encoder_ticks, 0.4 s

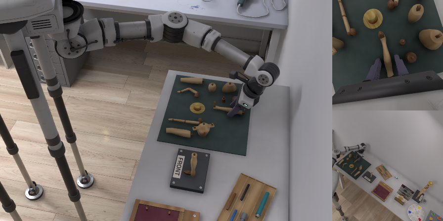R joints -8 87 101 56 78 103 162, 783 -175 22, -36 21 -91, 49 87 1, 38. Torso joints 632. Base. Camera 342 -1086 1098, 14 66 -74, 98 -21 -1
1955,3043,3200,2687,2939,3220,3886,38,632,0,0,2048

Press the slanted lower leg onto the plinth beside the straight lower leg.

1954,3043,3200,2690,2939,3219,3884,0,632,0,0,2048
